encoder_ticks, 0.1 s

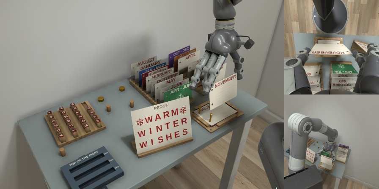R joints 60 9 -5 121 -19 74 -124, 214 -324 165, -9 22 -97, 80 59 6, 133, tips 0 -80 176, 30 113 167, 0 76 179, -30 113 167. Torso joints 699. Base. Camera 445 464 692, 5 -80 -60, -100 -4 -2
2735,2155,1989,3429,1832,2893,636,133,0,-80,176,30,113,167,0,76,179,-30,113,167,699,0,0,2048

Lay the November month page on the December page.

2731,2188,1989,3456,1858,2829,662,118,0,-78,177,30,114,166,0,73,179,-30,114,166,699,0,0,2048
